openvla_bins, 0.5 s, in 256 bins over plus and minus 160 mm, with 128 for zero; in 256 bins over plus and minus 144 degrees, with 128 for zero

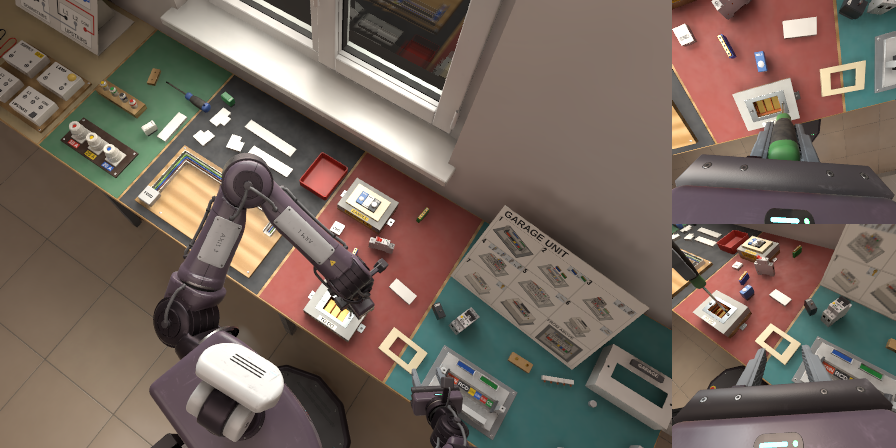R 226 374 1297, -7 -36 93, 100 -3 6, 50. L 40 205 1335, 0 39 92, 58 75 -32, 29. Base. Camera 1508, 1 -38 -92

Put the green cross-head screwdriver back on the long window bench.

116 100 122 114 122 157 121 182 83 105 137 148 131 1 128 128 128
